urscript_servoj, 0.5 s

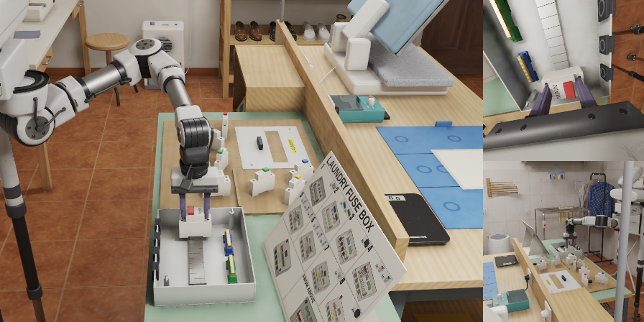R joints -40 105 94 118 79 80 13, 646 -143 83, 1 0 -100, -100 0 -1, 44. Torso joints 651. Base. Camera 618 -1263 881, 11 86 -50, 99 -10 4
servoj([-0.6921, 1.8293, 1.6320, 2.0621, 1.3777, 1.3966, 0.2290])
rq_move(152)
set_torso([0.651])
set_base([0.000, 0.000, 0.0000])

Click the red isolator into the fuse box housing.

servoj([-0.7007, 1.8164, 1.6535, 2.0683, 1.4001, 1.3826, 0.2327])
rq_move(175)
